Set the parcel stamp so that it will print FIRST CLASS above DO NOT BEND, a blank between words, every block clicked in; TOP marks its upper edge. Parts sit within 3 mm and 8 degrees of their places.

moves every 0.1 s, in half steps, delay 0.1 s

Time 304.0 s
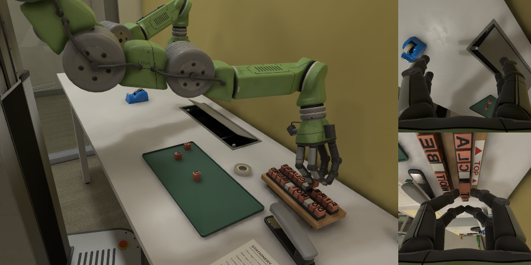C529 R583603386520589458590500544016t518485647i518517647m482506644r482493644e497539388 L484586537500600500595500470127t518574647i518426647m482426647r482574647e433545483

hold
R496506500t500509496i500485494m500494497r500506497
R496516501500498500500t500519491i500472486m500481490r500518490
R496520501t500528484i500460475m500470479r500530480
R498518500t500529482i500458473m500469477r500531478
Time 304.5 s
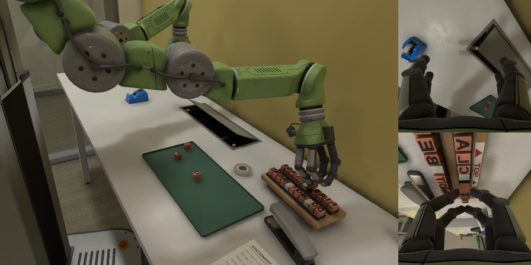C529 R582604386520589458590500545015t518486646i518516646m482505643r482494643e497540388 L484586537500600500595500470127t518574647i518426647m482426647r482574647e433545483

R498514498t500530482m500469477r500532478
R498510498t500529483i500458473m500469478
R498508500
R496506500
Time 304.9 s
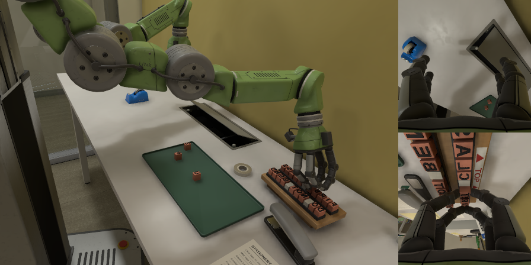C529 R582608386520589458589500545013t518487646i518516646m482504643r482495642e497541388 L484586537500600500595500470127t518574647i518426647m482426647r482574647e433545483

R498506498
hold
R498498500
hold
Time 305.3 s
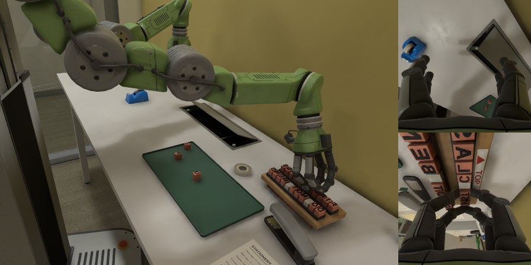C529 R582609386520589458589500545013t518487646i518516646m482504643r482495642e497541388 L484586537500600500595500470127t518574647i518426647m482426647r482574647e433545483

hold
hold
Rt500515493i500476489m500483491r500517491
R498496498t500499500i500499500m500499500r500501500
Ri500501500m500501500r500499500
